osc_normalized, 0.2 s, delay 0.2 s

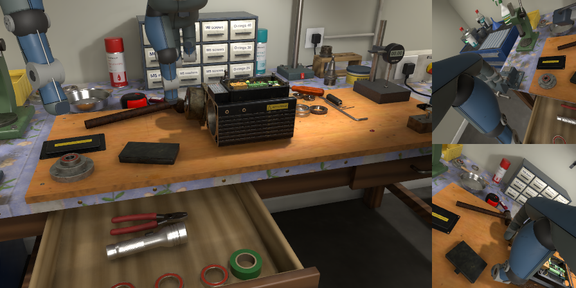R 833 -169 980, -1 -2 -100, 66 -75 1, 48, tips 26 24 198, 26 126 199, 11 70 120, -18 65 107. L 813 175 1076, 0 0 -100, -100 0 0, 154, tips 26 17 196, 37 -167 198, 7 -168 200, -22 -169 194. Camera 373 404 1207, 46 -76 -45, -86 -51 -1

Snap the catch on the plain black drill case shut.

[0.058, 0.078, -0.113, -0.005, 0.000, -0.127, 0.37, 0.000, 0.000, 0.000, 0.000, 0.000, 0.000, 0.000, 0.000, 0.000, 0.000, 0.000, 0.000, -0.001, 0.001, 0.000, 0.000, 0.000, 0.000, -1.00, 0.000, 0.000, 0.000, 0.000, 0.000, 0.000, 0.000, 0.000, 0.000, 0.000, 0.000, 0.000]
